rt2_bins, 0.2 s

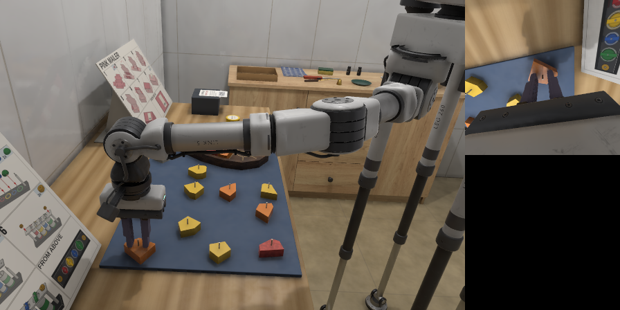R 914 29 44, 0 -1 -100, 92 -38 0, 20. Base. Camera 967 584 531, -36 -80 -47, -92 39 5

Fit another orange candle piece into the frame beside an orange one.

0 128 128 128 128 128 128 254 128 128 128
